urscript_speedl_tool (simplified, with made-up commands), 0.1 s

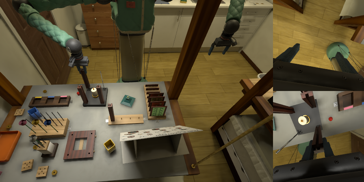R -356 712 741, 0 100 0, -100 0 -3, 26. L 648 653 927, 0 100 0, -99 0 -13, 110. Base. Camera 937, 3 78 63, 100 -3 0

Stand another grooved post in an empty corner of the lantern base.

right: speedl(in_tool([-0.004, 0.004, 0.102, 0.00, 0.00, 0.00]), a=5)
right: rq_move(232)
left: speedl(in_tool([0.000, 0.000, 0.000, 0.00, 0.00, 0.00]), a=5)
left: rq_move(0)
set_base([0.000, 0.000, 0.00])
